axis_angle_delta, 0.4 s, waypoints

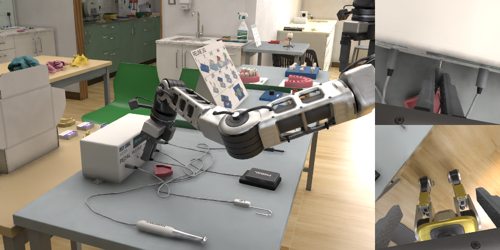R 278 -24 301, 0 0 -100, 0 -100 0, 110. L 551 491 50, 30 21 -93, 57 -82 0, 10. Camera -377 977 494, 79 -53 -32, -55 -83 1

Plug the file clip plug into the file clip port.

right position: 0.0 0.0 0.0
left position: 1.7 1.3 0.0; rotation: 0.99 -0.08 0.09 0.5; gripper: 0.0
